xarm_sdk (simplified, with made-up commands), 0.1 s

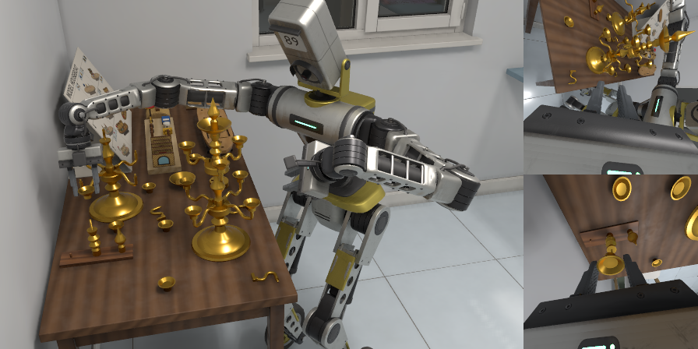R 604 -370 979, 15 22 -96, -83 56 1, 45. L 409 185 1136, -12 -79 -61, -66 -39 64, 24. Base. Camera 1222 833 1743, -64 -58 -50, -67 75 -1
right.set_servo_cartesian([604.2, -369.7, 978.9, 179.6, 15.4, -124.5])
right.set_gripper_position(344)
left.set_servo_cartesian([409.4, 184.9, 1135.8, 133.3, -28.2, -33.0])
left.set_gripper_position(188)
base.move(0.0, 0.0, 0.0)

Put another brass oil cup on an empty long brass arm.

right.set_servo_cartesian([586.9, -419.7, 985.0, 179.9, 14.8, -124.4])
right.set_gripper_position(267)
left.set_servo_cartesian([409.2, 184.9, 1135.7, 133.4, -28.1, -32.9])
base.move(-0.1, 0.0, 0.0)
